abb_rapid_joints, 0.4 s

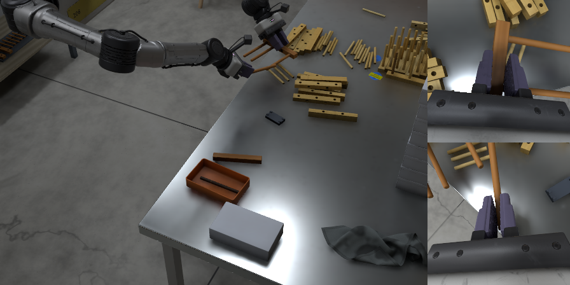R joints 91 10 -116 82 -128 23 54, 625 98 122, 48 58 -65, 77 -64 0, 9. L joints 97 50 -130 92 29 -17 -102, 655 315 99, 72 -25 -64, -33 -94 -1, 19. Torso joints 282. Base. Camera 1272 -1278 1276, -36 62 -70, 88 47 -3
T_ROB_R: MoveAbsJ [90.7,10.0,-115.7,81.8,-127.8,23.0,53.6], vmax, fine, tool0;
T_ROB_R: g_MoveTo 8.6;
T_ROB_L: MoveAbsJ [97.4,49.5,-130.4,91.8,28.9,-16.7,-102.4], vmax, fine, tool0;
T_ROB_L: g_MoveTo 19.3;
Set_torso [282.4];
Set_base [0.0,0.0,0.0];

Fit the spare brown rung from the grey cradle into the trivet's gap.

T_ROB_R: MoveAbsJ [104.1,0.9,-138.1,81.3,-99.3,-2.0,36.5], vmax, fine, tool0;
T_ROB_R: g_MoveTo 0.4;
T_ROB_L: MoveAbsJ [97.5,49.6,-130.5,91.8,28.9,-16.6,-102.5], vmax, fine, tool0;
T_ROB_L: g_MoveTo 0.2;
Set_base [0.0,-0.1,0.0];
